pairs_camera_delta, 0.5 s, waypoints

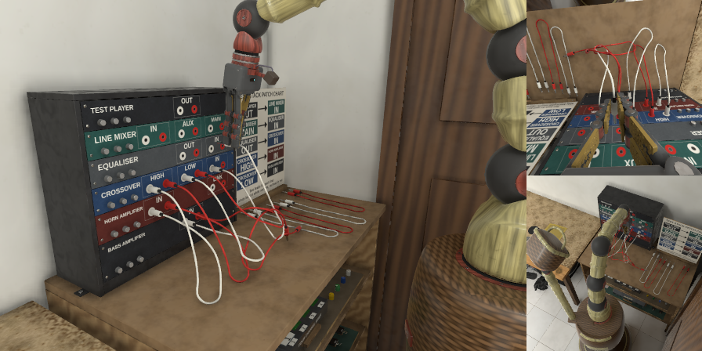R -71 -94 900, -16 91 37, -55 23 -80, 12. Base. Camera 461, 0 -96 -27

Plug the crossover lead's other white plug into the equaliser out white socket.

position x=-65 y=+40 z=-21 rotation rx=-0.5 ry=-1.4 rz=-0.5 grip=-12 | base forward=+0 left=+0 turn_left=+0.0
